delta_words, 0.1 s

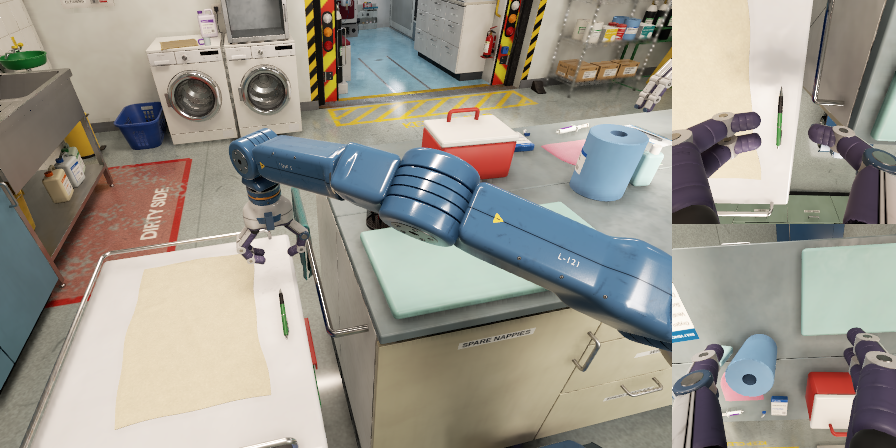R 741 314 856, 0 100 0, -98 0 -21, 126, tips 0 -75 146, 12 74 147, -12 74 147. L -137 523 599, 2 100 2, 97 -2 22, 45, tips 0 32 132, 12 -29 130, -12 -29 130. Camera 676, -2 59 80, 100 3 0

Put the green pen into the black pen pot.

R away 1 tipaway 0 L left 14 down 13 near 19 tipnear 1 open 1t500500498i500498501m500498501
